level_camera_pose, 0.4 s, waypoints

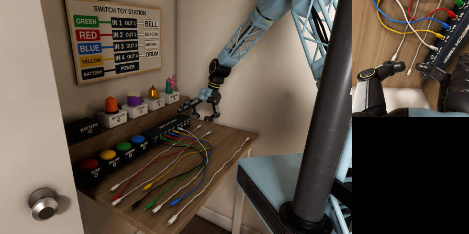R 137 431 1119, -27 96 7, -93 -28 24, 22, tips 0 -24 158, 30 121 160, 0 22 160, -30 124 157. Base. Camera 528, 0 35 94, 100 0 0
R534608530473596507407472524022t500500500i500500500m500500500r500500500 B500500500

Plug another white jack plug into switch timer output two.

R540609533487598512424482563022i500504497
